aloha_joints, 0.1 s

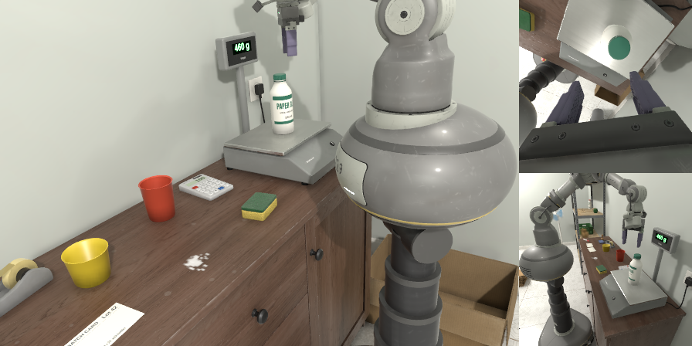R joints 46 47 -53 88 40 65 77, 134 -532 370, 0 0 -100, -8 -100 0, 70. Torso joints 292. Camera 431 718 525, -12 -91 -39, -98 17 -9
[0.799, 0.824, -0.925, 1.542, 0.707, 1.138, 1.340, 0.75, 0.292]

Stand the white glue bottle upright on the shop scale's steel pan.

[0.797, 0.822, -0.928, 1.548, 0.703, 1.140, 1.338, 0.75, 0.292]
